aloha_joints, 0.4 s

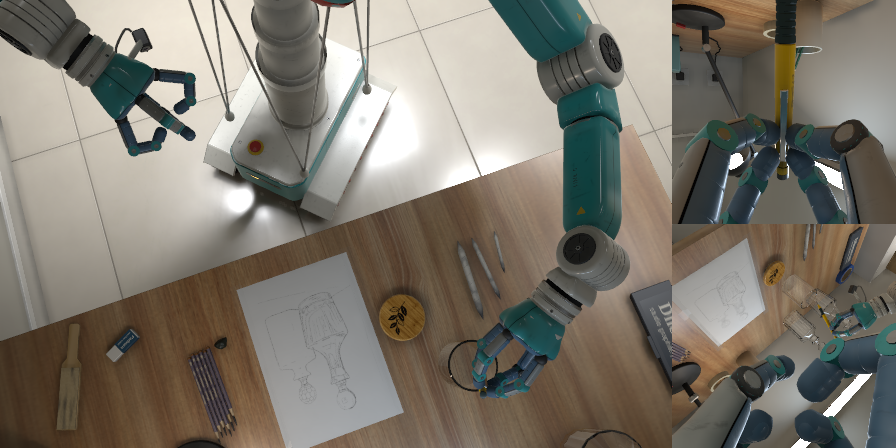R joints 76 32 -63 105 82 -45 13, 416 101 317, 7 80 -60, 27 56 78, 5, tips 0 0 123, 19 0 91, 0 19 91, -19 0 91. L joints 5 56 16 80 -87 43 93, 534 603 236, 91 -20 -37, -11 74 -66, 10, tips 0 10 121, 13 0 122, 0 -13 122, -11 0 122. Torso joints 473. Camera 582 402 1027, -19 -9 -98, -43 90 0
[0.086, 0.981, 0.281, 1.403, -1.525, 0.751, 1.615, 0.08, 0.000, 0.010, 0.121, 0.013, 0.000, 0.122, 0.000, -0.013, 0.122, -0.011, 0.000, 0.122, 1.325, 0.566, -1.098, 1.830, 1.438, -0.787, 0.225, 0.04, 0.000, 0.000, 0.123, 0.019, 0.000, 0.091, 0.000, 0.019, 0.091, -0.019, 0.000, 0.091, 0.473]

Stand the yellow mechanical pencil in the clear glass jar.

[0.083, 0.941, 0.272, 1.373, -1.514, 0.735, 1.550, 0.00, 0.000, 0.001, 0.116, -0.003, 0.000, 0.112, 0.000, 0.003, 0.112, 0.005, 0.000, 0.112, 1.325, 0.566, -1.098, 1.829, 1.438, -0.787, 0.224, 0.05, 0.000, 0.000, 0.124, 0.020, 0.000, 0.091, 0.000, 0.019, 0.091, -0.020, 0.000, 0.091, 0.473]
